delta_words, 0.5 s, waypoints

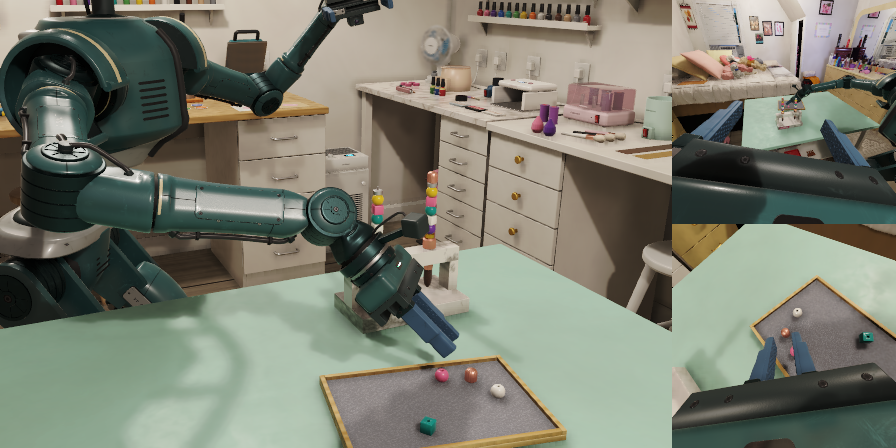R 135 410 776, 70 69 -19, -27 1 -96, 23. L 51 48 1511, 16 10 -98, -97 22 -14, 110. Base. Camera 470, 0 32 95, 100 0 0

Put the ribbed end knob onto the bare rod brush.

R right 31 down 31 near 8 tipaway 0 L right 0 B500500500
